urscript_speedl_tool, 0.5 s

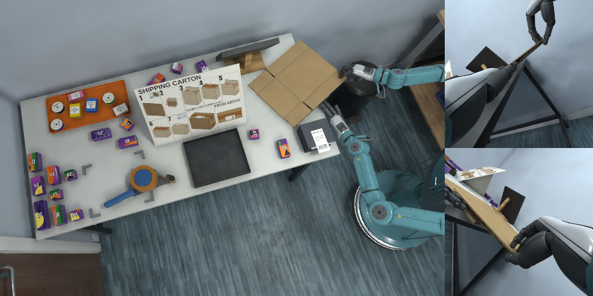R 545 1394 779, -53 82 24, -73 -58 36, 12, tips 21 24 125, 25 52 125, 4 51 123. L 490 1477 590, -14 88 46, 51 46 -72, 30, tips 55 -104 75, 27 -143 97, 5 -155 100. Base. Camera 2226, -1 96 30, 100 1 0

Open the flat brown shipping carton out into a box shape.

speedl(in_tool([0.000, 0.000, 0.000, 0.00, 0.00, 0.00]), a=5) # right
rq_move(179) # right
set_thumb([-0.006, -0.014, -0.001]) # right
set_index([0.001, 0.030, 0.000]) # right
set_middle([-0.001, 0.028, 0.002]) # right
speedl(in_tool([-0.003, 0.001, 0.001, -0.01, 0.01, 0.02]), a=5) # left
rq_move(176) # left
set_thumb([0.000, 0.000, 0.000]) # left
set_index([0.000, 0.000, 0.000]) # left
set_middle([-0.002, 0.005, 0.008]) # left
set_base([0.000, 0.000, 0.000])
